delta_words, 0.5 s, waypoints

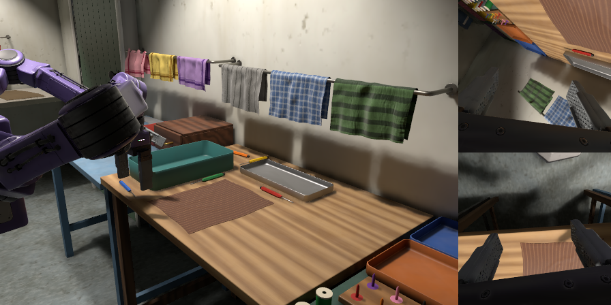R -234 363 890, 0 100 0, -70 0 72, 94. L -220 329 1103, 86 38 -34, 20 38 91, 94. Base. Camera 536, 0 32 95, 100 1 0

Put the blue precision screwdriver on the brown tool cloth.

R right 0 L left 61 down 55 near 30 tipaway 18 cw 38 tipleft 9
